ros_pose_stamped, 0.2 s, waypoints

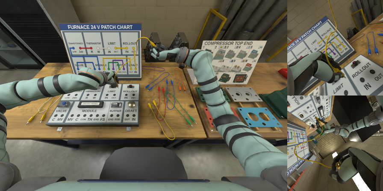R 548 -43 349, 81 57 15, -58 82 0, 0, tips 14 34 90, 17 41 91, 6 38 53. L 500 159 158, 15 -18 -97, -99 -1 -15, 4, tips 14 -29 104, 20 -45 105, 5 -46 106. Base. Head 0 49. Camera 121 0 567, 58 0 -81, 0 -100 0
right_pose: {position: {x: 0.5481, y: -0.0428, z: 0.3487}, orientation: {x: -0.197, y: 0.622, z: 0.229, w: 0.722}}
right_gripper: {position: 0.0000}
right_thumb: {thumb_x: 0.0142, thumb_y: 0.0335, thumb_z: 0.0904}
right_index: {index_x: 0.0173, index_y: 0.0409, index_z: 0.0912}
right_middle: {middle_x: 0.0055, middle_y: 0.0377, middle_z: 0.0526}
left_pose: {position: {x: 0.4996, y: 0.1586, z: 0.1585}, orientation: {x: 0.700, y: -0.704, z: 0.120, w: 0.010}}
left_gripper: {position: 0.0039}
left_thumb: {thumb_x: 0.0140, thumb_y: -0.0290, thumb_z: 0.1042}
left_index: {index_x: 0.0199, index_y: -0.0454, index_z: 0.1052}
left_middle: {middle_x: 0.0053, middle_y: -0.0456, middle_z: 0.1059}
base: {forward: 0.0000, left: 0.0000, turn_left: 0.000}
head: {pan: 0.000, tilt: 0.851}

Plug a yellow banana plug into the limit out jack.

right_pose: {position: {x: 0.5592, y: -0.0372, z: 0.3082}, orientation: {x: -0.197, y: 0.623, z: 0.227, w: 0.722}}
right_thumb: {thumb_x: 0.0153, thumb_y: 0.0405, thumb_z: 0.0865}
right_index: {index_x: 0.0173, index_y: 0.0339, index_z: 0.0862}
right_middle: {middle_x: 0.0055, middle_y: 0.0376, middle_z: 0.0528}
left_pose: {position: {x: 0.4905, y: 0.1976, z: 0.1519}, orientation: {x: 0.700, y: -0.706, z: 0.107, w: -0.001}}
left_gripper: {position: 0.0000}
left_thumb: {thumb_x: 0.0146, thumb_y: -0.0444, thumb_z: 0.0983}
left_index: {index_x: 0.0179, index_y: -0.0385, index_z: 0.1022}
left_middle: {middle_x: 0.0045, middle_y: -0.0358, middle_z: 0.1008}
base: {forward: 0.0002, left: 0.0000, turn_left: 0.000}
head: {pan: 0.001, tilt: 0.849}
